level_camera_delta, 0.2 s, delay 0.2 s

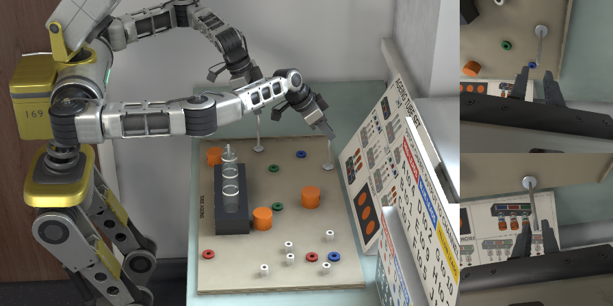R 229 1090 1746, 55 83 10, -18 -1 98, 18. L 44 1063 1847, 37 92 -11, 28 0 96, 26. Base. Camera 1214, -2 55 84, 100 3 0

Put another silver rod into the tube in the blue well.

R500502500500500500482 L500500500 B500500500
